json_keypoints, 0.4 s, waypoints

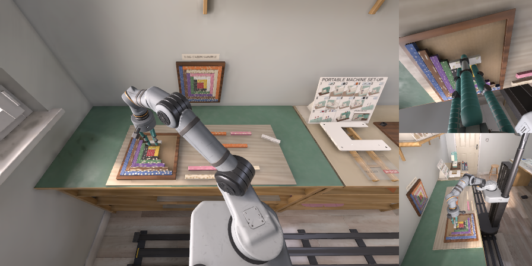R 489 433 871, -1 0 -100, 51 -86 0, 32. Base. Head 0 50. Camera 17 170 1520, 64 0 -77, 0 -100 0
{"arm": {"points": [490.1, 433.3, 990.9, 475.8, 455.4, 870.9, 502.4, 410.7, 870.8]}, "base": [0.0, 0.0, 0.000], "head": [0.001, 0.881]}

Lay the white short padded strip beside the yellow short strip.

{"arm": {"points": [490.8, 437.6, 989.3, 479.1, 457.6, 869.5, 501.7, 419.0, 869.2]}}
